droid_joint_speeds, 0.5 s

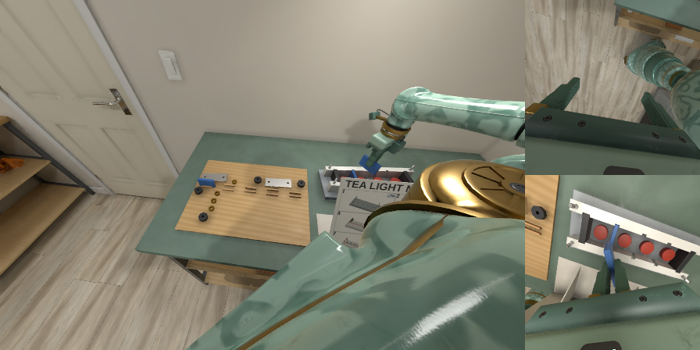R joints 86 113 -98 102 116 -88 23, 219 -617 1034, 1 1 -100, -14 -99 -2, 9. L joints 108 68 -87 127 148 -124 59, 344 290 1197, 0 0 -100, -70 -72 0, 110. Torso joints 430. Base. Head -37 49. Camera 100 -47 1464, 53 -40 -75, -60 -80 0

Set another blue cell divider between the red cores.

[0.00, -0.04, -0.21, -0.85, 0.21, 0.18, -0.06, 1.00, 0.00, 0.00, 0.00, 0.00, 0.00, 0.00, 0.00, 0.00, -0.001, 0.000, 0.000, 0.000, 0.00, 0.00]
